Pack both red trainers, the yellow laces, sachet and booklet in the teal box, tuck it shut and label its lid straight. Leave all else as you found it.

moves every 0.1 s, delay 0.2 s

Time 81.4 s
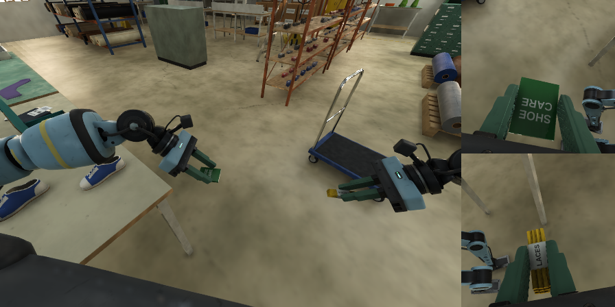C545 R571595310427567516521500598019e639553225 L488595325572568489485500401044e380559292

B567468546
B568468547
B569467548
B568467548
B568468547
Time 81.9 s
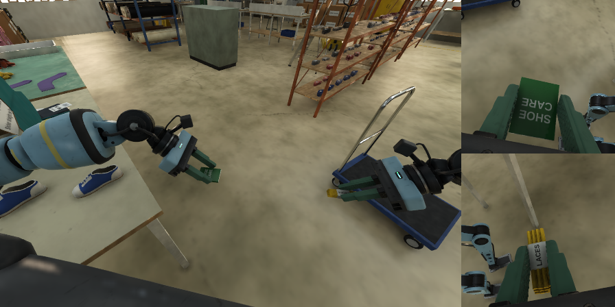C545 R571595311427567516521500598019e639553225 L488595325572568489485500401044e380559292

B568468547
B567468547
B567468547
B567468546
B566468546
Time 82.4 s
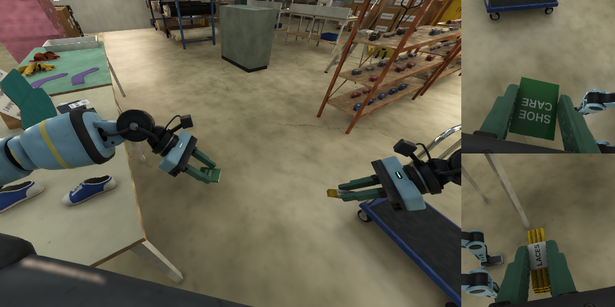C545 R571595310427567516521500598019e639553225 L488595325572568489485500401044e380559292

B565469545
B564470544
B562470543
B561470543
B560471542
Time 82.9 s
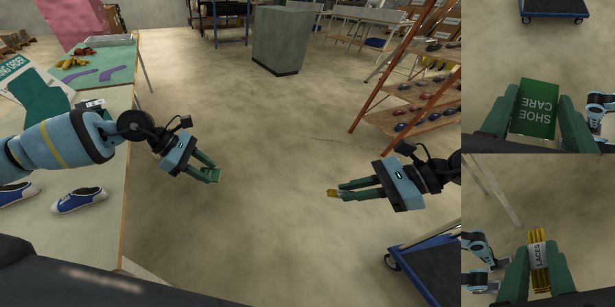C545 R571595311427567516521500598019e639553225 L488595325572568489485500401044e380559292

R500500500 B559472541
B556473539
B554473538
B553474537
B551475536
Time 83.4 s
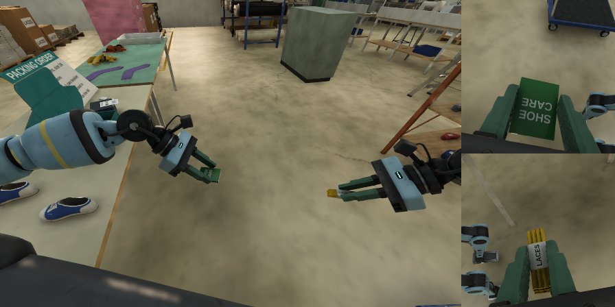C545 R571595310427567516521500598019e640553226 L488595325572568489485500401044e380559292

B549476534
B546477532
B543478530
B541480529
B538481526
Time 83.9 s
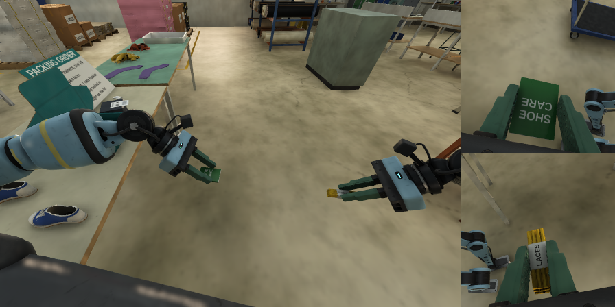C545 R571595310427567516521500598019e640553226 L488595325572568489485500401044e380559292

B536482525
B532484523
B530485521
B527486519
B524487517
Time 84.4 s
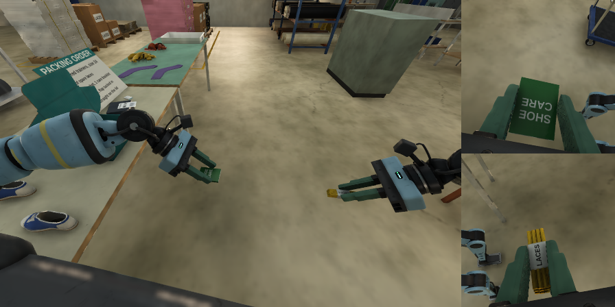C545 R571595310427566516521500598019e640553228 L488595325572568489485500401044e380559292

B521489515
B518491513
B515493510
B511494508
B508495506
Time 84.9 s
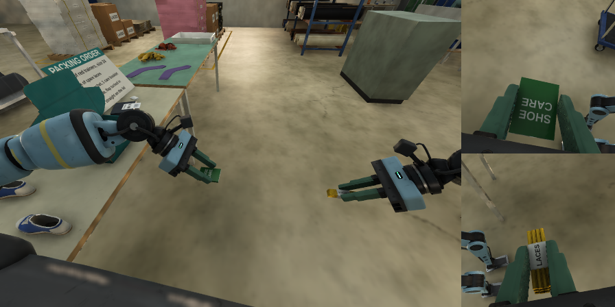C545 R571595310427566516521500598019e641553229 L488595325572568489485500401044e381559292

B505497504
hold
hold
hold
hold
